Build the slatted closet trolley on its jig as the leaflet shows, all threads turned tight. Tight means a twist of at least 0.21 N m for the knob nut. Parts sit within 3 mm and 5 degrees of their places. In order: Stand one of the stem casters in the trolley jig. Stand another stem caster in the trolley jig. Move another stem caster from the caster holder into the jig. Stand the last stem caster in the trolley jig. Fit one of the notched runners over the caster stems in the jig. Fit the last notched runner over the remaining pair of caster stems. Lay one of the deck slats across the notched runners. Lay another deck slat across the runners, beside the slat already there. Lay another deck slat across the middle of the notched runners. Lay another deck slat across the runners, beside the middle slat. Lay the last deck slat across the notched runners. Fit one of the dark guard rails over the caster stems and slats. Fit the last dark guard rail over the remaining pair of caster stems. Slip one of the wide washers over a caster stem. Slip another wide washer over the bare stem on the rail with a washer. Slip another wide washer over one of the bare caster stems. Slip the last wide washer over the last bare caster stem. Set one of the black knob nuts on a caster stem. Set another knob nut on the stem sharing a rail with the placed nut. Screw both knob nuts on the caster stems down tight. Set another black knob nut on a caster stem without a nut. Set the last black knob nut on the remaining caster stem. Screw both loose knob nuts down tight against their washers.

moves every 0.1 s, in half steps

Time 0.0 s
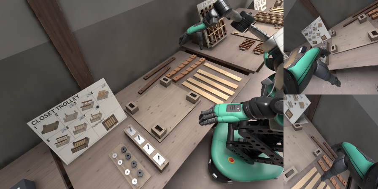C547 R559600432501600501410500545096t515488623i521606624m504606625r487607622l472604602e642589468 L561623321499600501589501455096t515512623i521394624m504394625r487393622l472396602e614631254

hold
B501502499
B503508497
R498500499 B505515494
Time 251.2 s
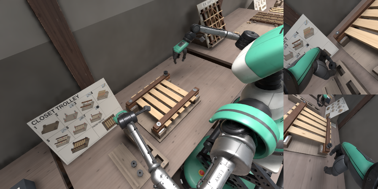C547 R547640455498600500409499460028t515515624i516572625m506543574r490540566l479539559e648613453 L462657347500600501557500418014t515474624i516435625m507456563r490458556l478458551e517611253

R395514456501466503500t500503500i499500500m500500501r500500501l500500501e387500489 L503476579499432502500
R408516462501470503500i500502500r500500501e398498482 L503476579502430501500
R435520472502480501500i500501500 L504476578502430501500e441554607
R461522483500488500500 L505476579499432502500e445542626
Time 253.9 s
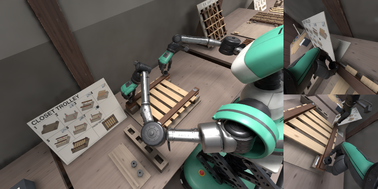C547 R525651446498600501421499439023t515520624i515573626m506543574r490540566l479539560e625616449 L463650388499600500597500526014t515474624i516435625m507455562r490457556l478458551e497628313

R500508500 L500510500
R501506498 L501508498
R501504498 L503508499
L501506498
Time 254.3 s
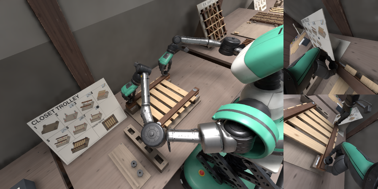C547 R525653446498600501421498439023t515520624i515573626m506543574r490540566l479539560e625617449 L463653388499600500597500526014t515474624i516435625m507455562r490457556l478458551e498628312

L500504500
hold
hold
R500500500500504500500t500503500i500496500 L502500501500504500500t502483495i502517495
R500500500500508500500t500505500i500494500 L502500501500506500500t502481494i502519494
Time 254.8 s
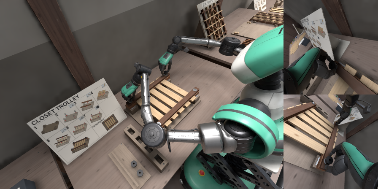C547 R525653446498600501420498439023t515520624i515573626m506543574r490540566l479539560e625617449 L463653388499600501597500525014t515474624i515434625m507455562r490457556l478458551e498629312

R500498500500508500500 L500500500500506500500i503520494
R502498501500512500500t500504500i500494500 L500500500500512500500t502481494
R502498501500542500500t500500501i500494500 L500500500500548500500i503520493
R500500500500576500500t500498500i500497500 L500500500501584498500
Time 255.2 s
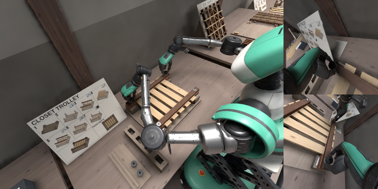C547 R525653446498600501412499453016t515524624i515567626m506543574r490540566l479539560e628616450 L463653388500600500600500508014t516473624i515434626m507455562r490457556l478458551e497629308

R501500498500592500500t501506499i501492498m500500499r500500499l500500499e546464510 L501500498501602498500e498492412
R501500498499596502500t502516496i502486495m500500497r500500497l500500497 L501500498500608500500
R502500501499596502500t503522494i503481493l501500497 L500500500500608500500
R502498501499596502500m500500497r500500497 L500500500501608498500
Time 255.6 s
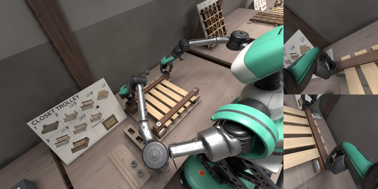C547 R526653446498600500402498519014t515525624i516565625m506543572r490540564l479539557e635609451 L463653388500600499578500437014t517473624i515434625m507455562r490457556l478458551e498628292

R502498501500598500500t502520494i502480493m500500497r500500497l501501497e468464487 L501500498501608498500
R500498500502598501500m500500497 L501500498501608498500t499482494
R502498501502598501500t502519495m500500497r500500497 L500500500501608498500
R502500501499596502500m500500497r500500497l500500498e428484472 L500500500501608498500
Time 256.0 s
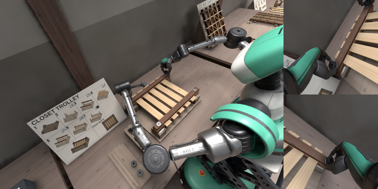C547 R526653446498600501431498572013t515526624i515565625m506544569r490540561l479540555e626604448 L463653388499600499520499402014t517473624i515434625m507455562r490457556l478458551e498628292

R500500500500596500500 L500500500501608498500
R501498498500590500500t501512497i502487496m500500498 L500500500501600498500t499486496i503515495
R501498498500560500500t500504499i500496499m500500501r500500501l500500501 L501498498501568498500t500495499i501505499
R501498498500520500500t500499500i500501500 L501498498500524500500t500501500i500499500
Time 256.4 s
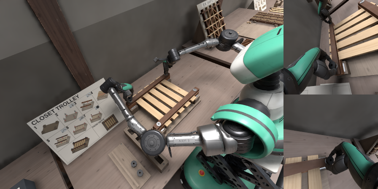C547 R526653446497600501490499599014t515525624i515565625m507544566r490540559l479540553e612603441 L463653389500600501449501414014t517473624i515435625m507455562r490457556l478458551e497628307

R503498499501464498500t500499500i500501500e529494513 L501500498499464502500t500501500i500499500e498496461
R503500499501416498500t500499500i500502500 L501500498497414501500t500502500i500498500
R503498499501392498500t500498500i500502500e588506540 L501498498500392500500t500502500i500498500
R501500498500386500500t500497500i500503500 L501498498502388501500t500504500i500497500
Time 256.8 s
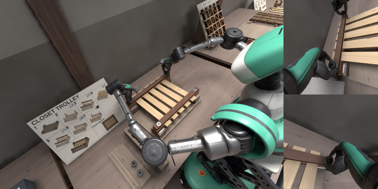C547 R526653446498600501448498585018t515523624i515569625m507544568r490540560l479540554e623603447 L463653388500600499491499400019t517476624i515430626m507455562r490457556l478458551e498628295

R499498497500388500500t500498500 L500498500502390501500
R501500498500390500500e558526520 L502500501502392501500t500501500m500500501
R500498500500396500500i500501500m500500502r500500501l501500501 L502498501502398501500t499500500m500501505r500502503l500500503
R499496502499402502500i500501500m500500504r500500502l500500502 L502498501501404503500t499500500m500502507r500502506l501502505
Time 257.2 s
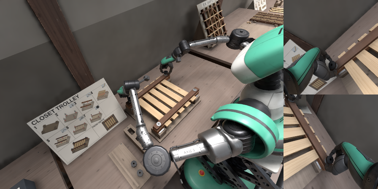C547 R526653446499600501403499524020t515521624i515571625m507544568r490540560l479540554e634608451 L463653388501600500564500423022t517478624i515428626m507455564r490458557l478458551e498627289

R498496499499404502500i500501500m500500505l500500503 L501498503501404503500m500502507r500501505l500502503
R499498502499402502500i500501500m500499503r500500502l500500503 L499498502499404502500m500501507r500500503l501502505
R497498501499400502500t500504500i500496500m500500503r500501504l500499504 L500498500499402502500t499497501i500505500m500500506r500500505l500501505e495500577
R498500499499394502500i500495500 L500500500499396502500t499496501i500506500l501501504
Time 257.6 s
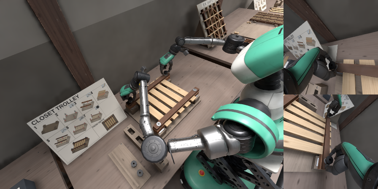C547 R526653446499600502407499463021t515521624i515572625m507543573r491540563l479540557e629616450 L463653388500600501597500474021t516478624i515428626m507457572r490459562l478461556e497628301

R499500497499402502500t500504500i500495500 L500498500499402502500t499496500i500506500
R499500497500438500500t500499500i500495500e440498475 L502498501497438501500t500500499i500506500
R498498499500488500500t499502500i500497500 L503498499497486501500i500506500
R500498500500548500500t500510498i501491497m500500498r500500499l501500498 L503498499498546499500t501493499i501506498m500500499
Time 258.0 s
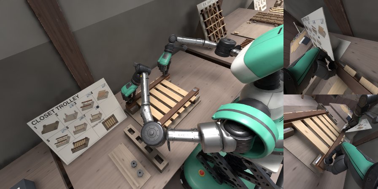C547 R525653446497600501439499421018t515522624i515567626m507543574r491541566l478539560e618617446 L463653388499600501596500527016t515477624i515434626m507457575r490459566l479461559e498628313

R502500501500590500500t501516496i502487496m500500497r500500497e580490531 L503500499498590499500t501485497i502513495m500500497r500500498l500499498
R503498499500602500500t502517496i502486496m500500497l501501497 L503500499500604500500t501478495i503519493r500500497l501500497
R502498497499600502500t504518495i502484495m500500497r499500497l501500497 L501498498500600500500i503520493m500500497e502490417
R501498498499598502500t505519495i503482494m500500497r499500497 L501498498500598500500m500500497r500500497l501500497
